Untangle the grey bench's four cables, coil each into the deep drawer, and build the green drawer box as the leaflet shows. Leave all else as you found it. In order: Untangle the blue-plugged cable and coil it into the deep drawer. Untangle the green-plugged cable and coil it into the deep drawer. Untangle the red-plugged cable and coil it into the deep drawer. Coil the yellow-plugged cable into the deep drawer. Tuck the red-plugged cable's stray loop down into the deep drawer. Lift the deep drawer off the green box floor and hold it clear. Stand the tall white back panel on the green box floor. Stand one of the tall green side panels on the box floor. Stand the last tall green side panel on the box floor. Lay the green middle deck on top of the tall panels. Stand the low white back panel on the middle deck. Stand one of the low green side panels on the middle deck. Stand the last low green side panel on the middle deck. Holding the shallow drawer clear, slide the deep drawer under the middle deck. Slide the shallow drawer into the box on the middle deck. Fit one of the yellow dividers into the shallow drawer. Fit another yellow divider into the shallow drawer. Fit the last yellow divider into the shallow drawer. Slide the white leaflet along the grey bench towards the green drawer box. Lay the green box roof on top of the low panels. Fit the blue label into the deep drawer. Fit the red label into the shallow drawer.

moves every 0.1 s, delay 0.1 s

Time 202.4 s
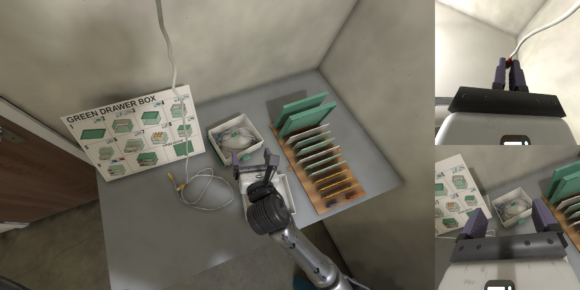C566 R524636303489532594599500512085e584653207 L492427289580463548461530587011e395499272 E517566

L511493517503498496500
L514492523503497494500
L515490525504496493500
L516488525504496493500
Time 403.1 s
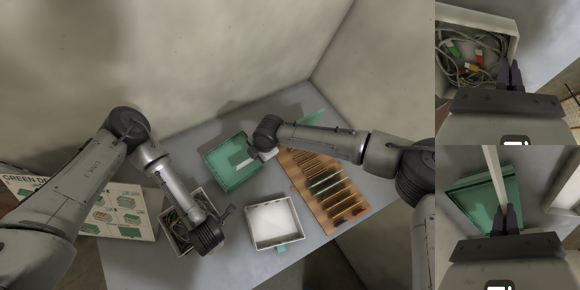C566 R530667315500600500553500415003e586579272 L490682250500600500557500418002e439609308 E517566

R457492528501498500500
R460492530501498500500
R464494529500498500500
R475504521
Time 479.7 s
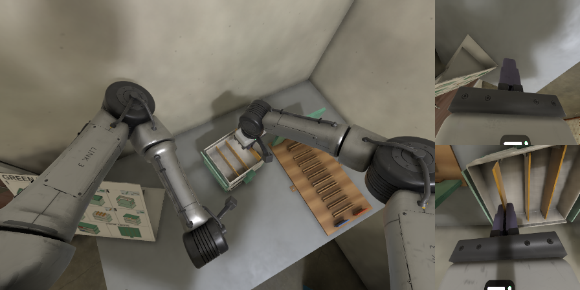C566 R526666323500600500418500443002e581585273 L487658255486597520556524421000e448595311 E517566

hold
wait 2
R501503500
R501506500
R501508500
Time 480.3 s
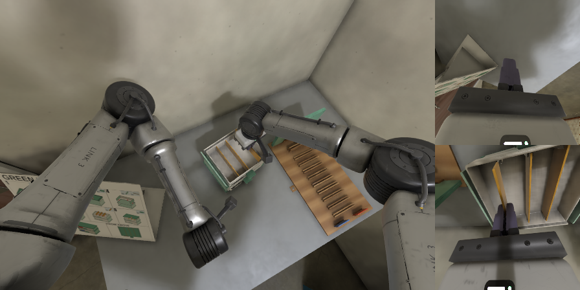C566 R526667323500600500418500442002e581586273 L487658255486597520556524421000e448595311 E517566

R500507500
R500507500
R500506500
R500504500
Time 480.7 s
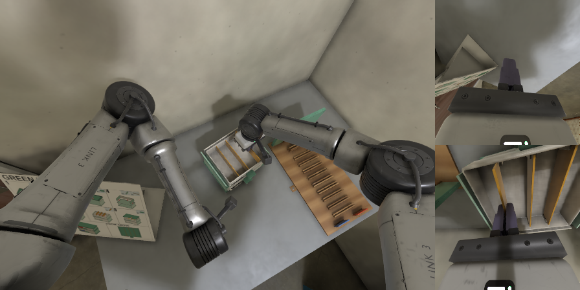C566 R526670323500600500418500442002e580589273 L487658255486597520556524421000e448595311 E517566

hold
R500500500
R500500500501501500500
hold
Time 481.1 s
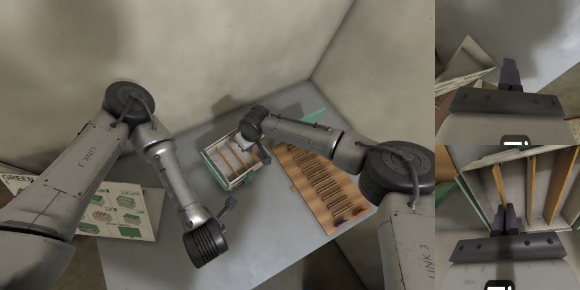C566 R526671323500600500418500442002e580589273 L487658255486597520556524421000e448595311 E517566

hold
R501504500e498498501
R501509500e496501501
R500511500e496505500
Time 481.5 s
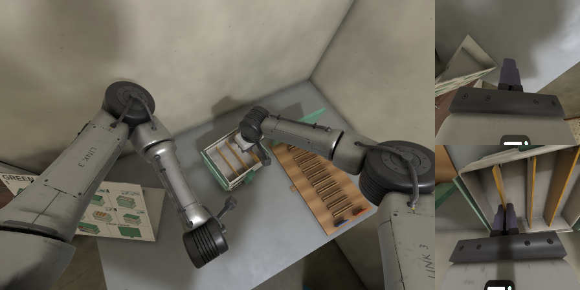C566 R526672323500600501418500443002e580589273 L487658255486597520556524421000e448595311 E517566

R500510500e497508499
R500509500
R501508500
R501505500
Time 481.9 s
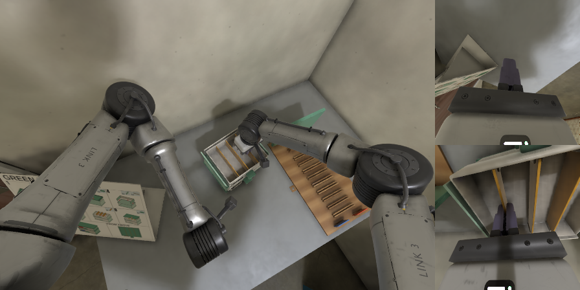C566 R525676324500600500418500443002e577591274 L485657256486597520555524420000e447594313 E517566

hold
hold
R500500501500500500517
hold
hold
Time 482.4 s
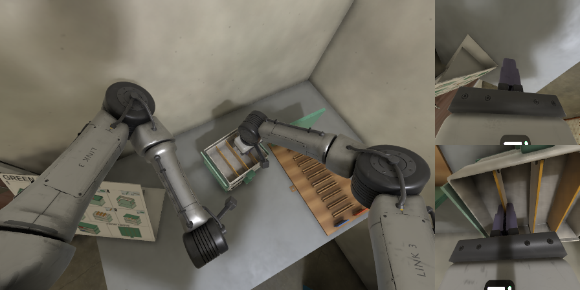C566 R525676324500600500418500443002e576592274 L485657256486597520555524420000e447594313 E517566

hold
R500500500
hold
R500495500
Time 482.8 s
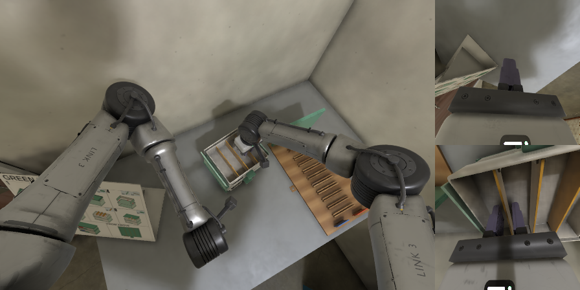C566 R525676324500600500418500443019e576592274 L485657256486597520555524420000e447594313 E517566

R500485500
R500474500
R499466499
R494470496499500500540e504479503
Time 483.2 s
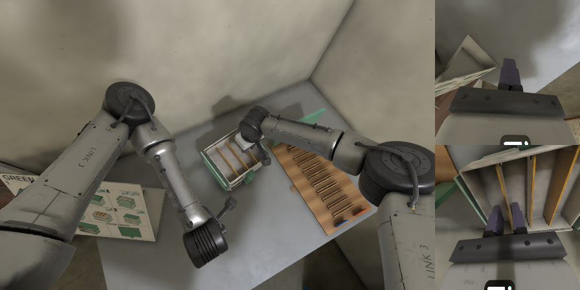C566 R525668324500600501418500443019e579588274 L485657256486597520555524420000e447594313 E517566

R486483491499500500540
R477494486500499500540
R470499481500499500540
R469500480500499500540
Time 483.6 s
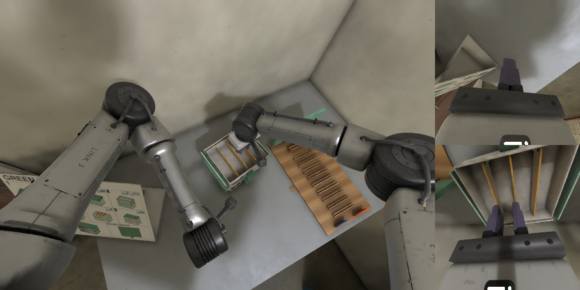C566 R517662319500600500418500442025e578582275 L485657256486597520555524420000e447594313 E517566

R472501482500500500533
R474501483500500500500
R474500484
R476500485499499500500e484500505
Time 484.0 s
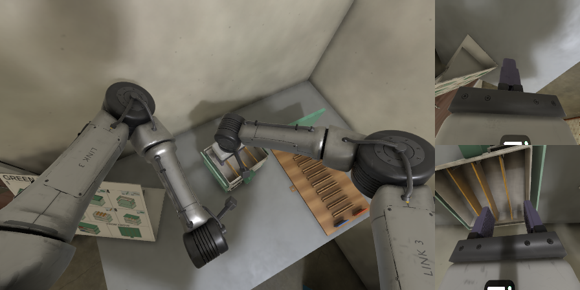C566 R505662311500600500418500442061e573583277 L485657256486597520555524420000e447594313 E517566

R481500488e487499504
R488500492e493499502
hold
hold
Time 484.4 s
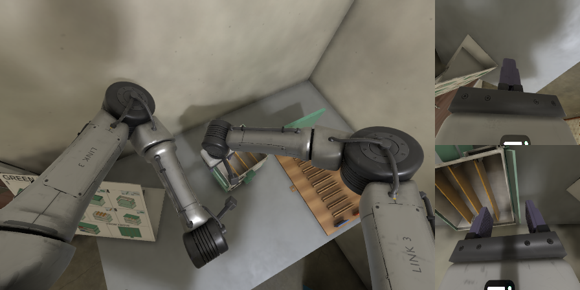C566 R498662307500600500419500442063e567583279 L485657256486597520555524420000e447594313 E517566

hold
R500500500
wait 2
R500506500
R500513501
